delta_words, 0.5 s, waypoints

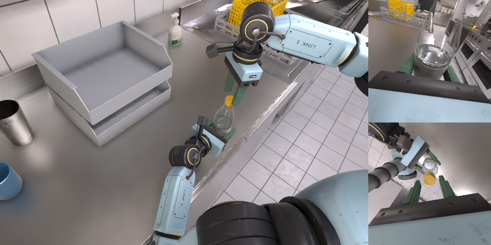R 180 435 494, 0 100 -1, -25 1 97, 46. L 192 591 506, 65 18 74, 75 -1 -66, 61. Camera 698, 7 75 65, 100 -10 0

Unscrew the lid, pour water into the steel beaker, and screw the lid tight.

R right 1 down 14 L up 1 tipaway 0 close 4
